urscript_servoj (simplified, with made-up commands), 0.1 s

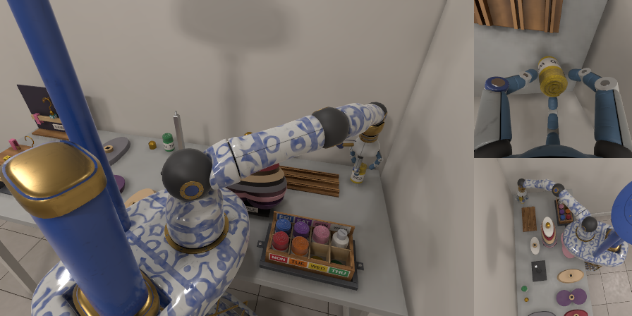R joints -143 -78 -130 47 -52 59 0, 712 -207 73, 21 0 -98, 98 0 21, 57, tips 0 -36 147, 32 18 147, -32 18 147. Torso joints 578. Base. Camera -227 -375 740, 62 51 -60, 63 -78 -2
servoj([-2.5039, -1.3680, -2.2703, 0.8210, -0.9133, 1.0268, -0.0021])
rq_move(153)
set_thumb([0.000, -0.036, 0.147])
set_index([0.032, 0.018, 0.147])
set_middle([-0.032, 0.018, 0.147])
set_torso([0.578])
set_base([0.000, 0.000, 0.0000])

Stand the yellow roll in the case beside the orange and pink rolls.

rq_move(169)
set_thumb([0.000, -0.031, 0.147])
set_index([0.028, 0.016, 0.147])
set_middle([-0.027, 0.015, 0.147])
